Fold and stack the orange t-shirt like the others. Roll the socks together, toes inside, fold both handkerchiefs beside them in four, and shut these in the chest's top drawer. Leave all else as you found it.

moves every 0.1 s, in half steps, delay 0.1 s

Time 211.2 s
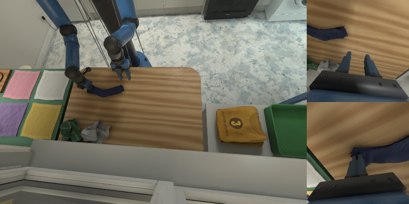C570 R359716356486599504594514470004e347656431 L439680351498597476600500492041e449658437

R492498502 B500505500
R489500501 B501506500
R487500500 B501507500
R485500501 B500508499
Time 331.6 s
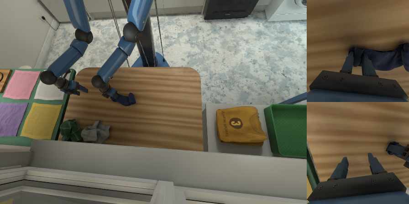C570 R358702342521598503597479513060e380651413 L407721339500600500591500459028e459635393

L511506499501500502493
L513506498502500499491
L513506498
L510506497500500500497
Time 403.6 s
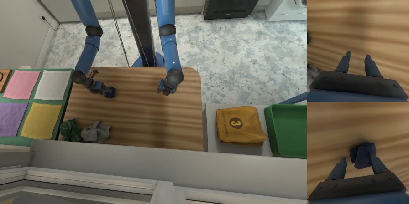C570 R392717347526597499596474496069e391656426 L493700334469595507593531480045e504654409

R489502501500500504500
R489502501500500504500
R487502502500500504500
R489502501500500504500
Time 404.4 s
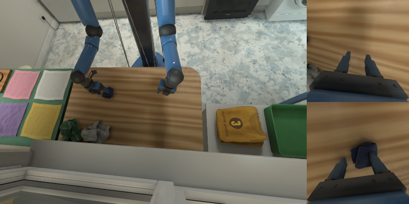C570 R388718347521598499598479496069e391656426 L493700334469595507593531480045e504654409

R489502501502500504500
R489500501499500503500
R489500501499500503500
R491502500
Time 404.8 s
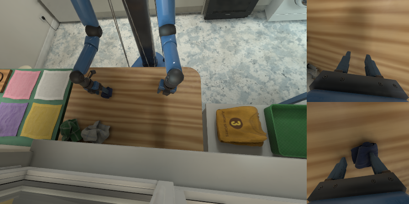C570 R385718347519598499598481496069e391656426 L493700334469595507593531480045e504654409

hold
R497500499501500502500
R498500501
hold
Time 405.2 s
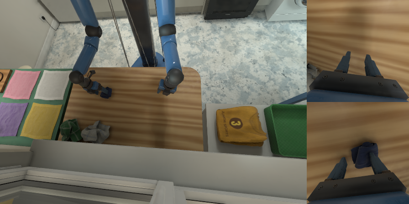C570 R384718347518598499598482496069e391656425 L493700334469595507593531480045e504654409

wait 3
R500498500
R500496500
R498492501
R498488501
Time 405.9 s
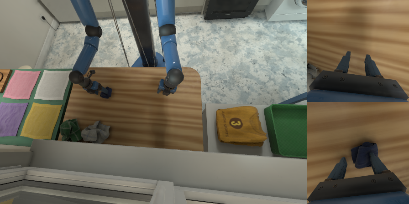C570 R384717347518598500598482496069e391656425 L493700334469595507593531480045e504654409

R497486499
R497484499
R499480498
R498476496498500501496
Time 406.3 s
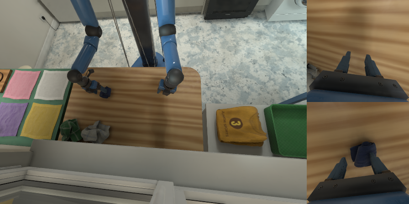C570 R384714347518598499598482496069e391656425 L493700334469595507593531480045e504654409

R501472493496500505500
R501468488494502510491
R501464484492504511500
R502460483492504511485
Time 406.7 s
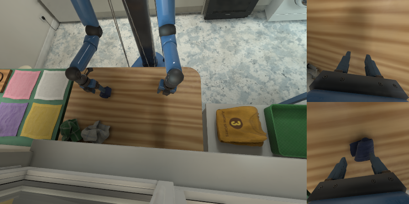C570 R383708345513599496599487495064e391656426 L493700334469595507593531480045e504654409

R504460482491502514500
R502462481491502514497
R501468484492504511500
R502472486493502508500
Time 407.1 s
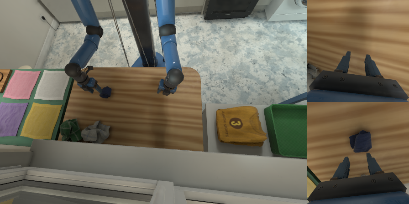C570 R384699341503599489600496493051e392656425 L493700334469595507593531480045e504654409

R502478490496502505500
R501484493497502504500
R500492496
hold
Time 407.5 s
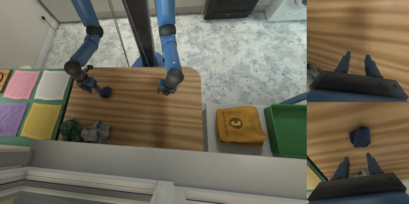C570 R384695339499599486600500492051e393656424 L493700334469595507593531480045e504654409

hold
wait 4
R499498494
R499498485498500501500
R500498469494500501500
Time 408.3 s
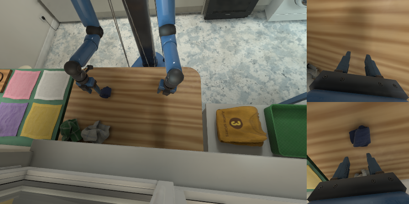C570 R384695338499599486600500492051e393656424 L493700334469595507593531480045e504654409

R499496454493500499505
R498496438491500500500
R496496430489500501508
R497496428489500501500
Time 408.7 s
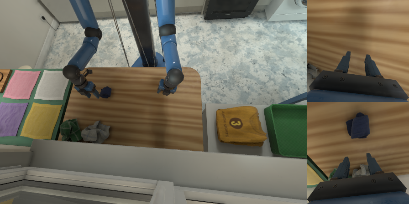C570 R384694329499598481600500492051e392654417 L493700334469595507593531480045e504654409

R498494427489500501511
R498494427487500502500
R497494428487500502504
R497494428488500499500
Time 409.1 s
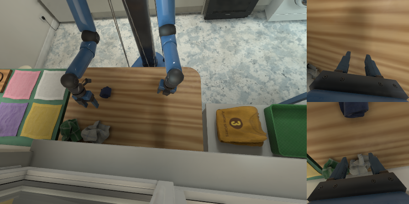C570 R383694312498596473600500492063e391650407 L493700334469595507593531480045e504654409

R497494429488500499500
R498496438489500501500
R499496449492500502503
R500496464494500501500
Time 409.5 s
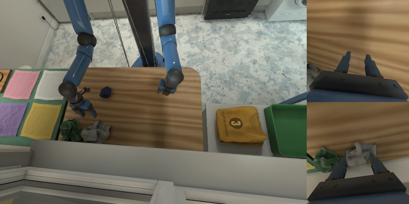C570 R382693297497594466600500492067e391645397 L493700334469595507593531480045e504654409

R500496478
R500498491
hold
hold
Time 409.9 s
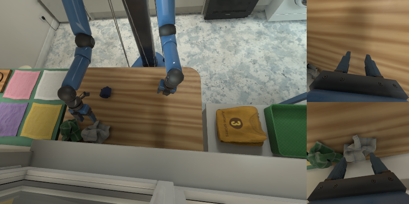C570 R382692291497593463600500492070e390642392 L493700334469595507593531480045e504654409

hold
R501504502497498499497
R501508502497498499492
R501514502496500500500
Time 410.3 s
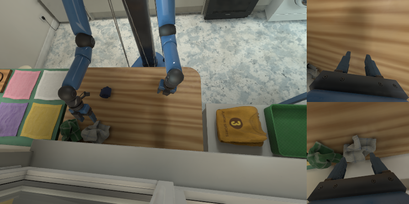C570 R382693292498593462600500493070e390642393 L493700334469595507593531480045e504654409

R503522501494502501484
R505530504492500502500
R505532504491500500475
R505534504491500500500
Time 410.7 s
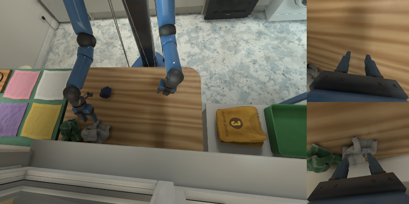C570 R383698292497591458600500492049e391644396 L493700334469595507593531480045e504654409

R505534504489500501495
R505530504491500500500
R502524504494500501500
R502518504496500500500
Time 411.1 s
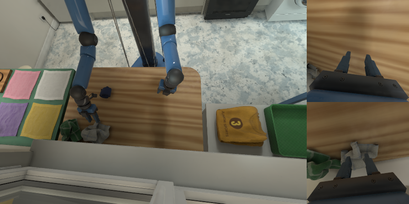C570 R383705293496588452600500492040e391647400 L493700334469595507593531480045e504654409

R501510502
R500502500498500501500
R500500500498500501497
hold
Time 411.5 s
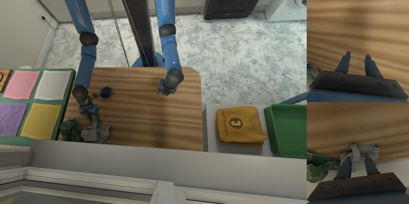C570 R384707293496587450600500492040e392647401 L493700334469595507593531480045e504654409

hold
hold
hold
hold
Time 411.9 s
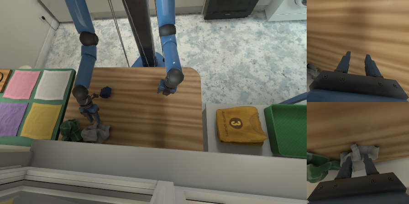C570 R384707293496586450600500492037e392648402 L493700334469595507593531480045e504654409

hold
R500500500
R499502498
R499506494
R498510492
R500512491
R500514491
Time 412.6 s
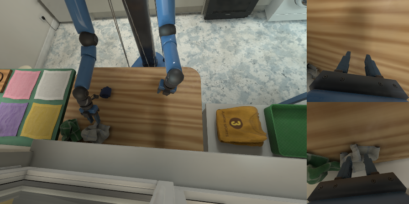C570 R383709292496586450600500492037e392647400 L493700334469595507593531480045e504654409

R499514489
R498514487
R498514487
R497516490
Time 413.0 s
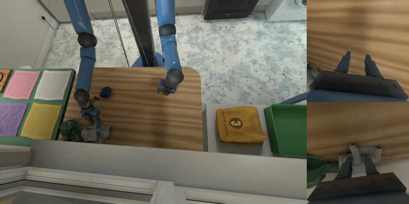C570 R383712289496586450600500492037e391645397 L493700334469595507593531480045e504654409

R498512492
R499510494
R500508496
R500504496
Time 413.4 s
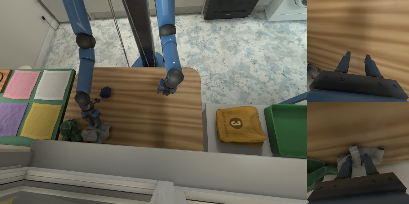C570 R383715287496587450600500492037e391643394 L493700334469595507593531480045e504654409

hold
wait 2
R500500500500500500493
hold
hold
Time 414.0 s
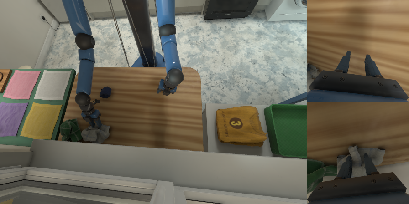C570 R383716287496586450600500492037e391642392 L493700334469595507593531480045e504654409

hold
hold
hold
R501498502500500500493
hold
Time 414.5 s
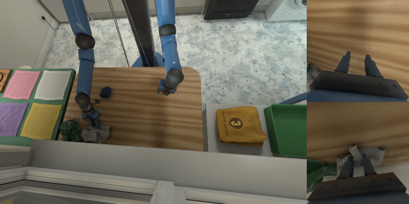C570 R383716287496586450600500492024e391642392 L493700334469595507593531480045e504654409

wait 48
R500500500500500500492
hold
hold
hold
R498498501500500500504
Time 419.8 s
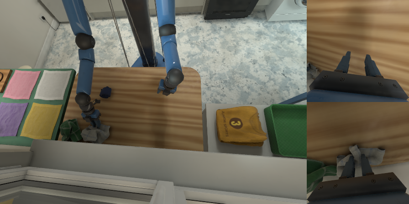C570 R383716287496586450600500492015e391642393 L493700334469595507593531480045e504654409

hold
R500500500500500500494
hold
hold
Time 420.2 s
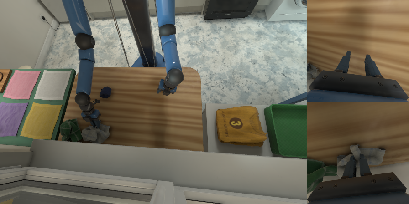C570 R383716287496587450600500492016e391642393 L493700334469595507593531480045e504654409

hold
R501500502500500500493
hold
hold
R500498500
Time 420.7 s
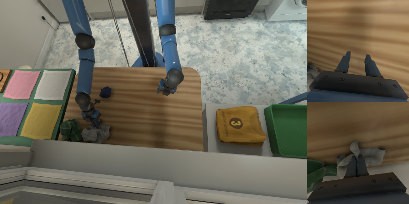C570 R383716287496587450600500492007e391642393 L493700334469595507593531480045e504654409

R500498500500500500495
hold
hold
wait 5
R499490503 L499496503497502499500
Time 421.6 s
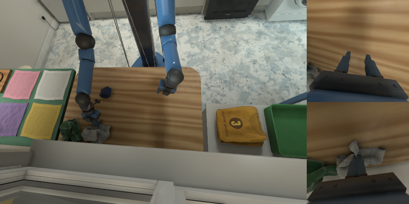C570 R383716287496587450600500492002e391642393 L493700334469595507593531480045e504654409

R500480504 L499494503
R500474504 L497494504495502498500
R503468505497500499500 L497492504492504497497
R504464507 L500490504489504497500
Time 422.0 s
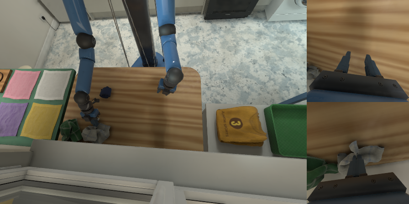C570 R383712287496586450600500492002e391643395 L493699334470595505593530478045e504655410

R504460507496500502500 L500488504489504497500
R502454508496500502500 L498488505489506497500
R503452510497500499500 L498486505489506497500
R505450509497500499500 L496486506489506497500
